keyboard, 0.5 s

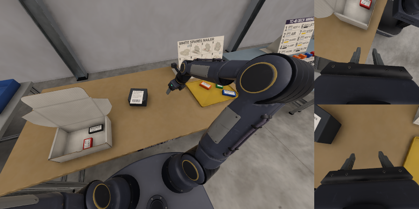R 102 490 504, -23 93 29, 80 0 60, 72. L -577 402 35, 29 94 18, 53 0 -85, 36. Base. Head -18 52. Camera 598, 0 79 62, 100 0 0

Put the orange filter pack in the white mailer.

R> d126 f6 w67 q4
